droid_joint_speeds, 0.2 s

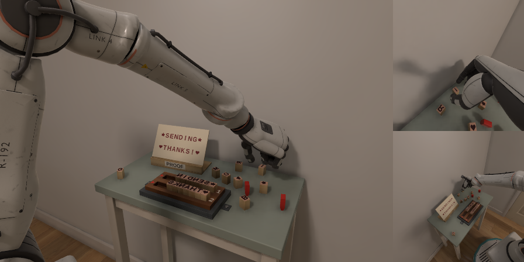R joints -3 12 110 -38 18 80, 737 42 883, 33 36 -87, 74 -67 0, 22, tips 21 36 176, 22 97 178, 9 62 105, -14 57 94, -30 56 84. Torso joints 352. Base. Camera 115 -397 1238, 60 73 -33, 77 -64 -3

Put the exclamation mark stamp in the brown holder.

[-0.24, 0.06, -0.11, -1.07, 0.64, 1.14, 0.84, 0.000, 0.000, 0.000, 0.000, 0.000, 0.000, 0.000, 0.000, 0.000, 0.000, 0.000, 0.000, 0.000, 0.000, 0.000, 0.000, 0.000, 0.000, 0.00]
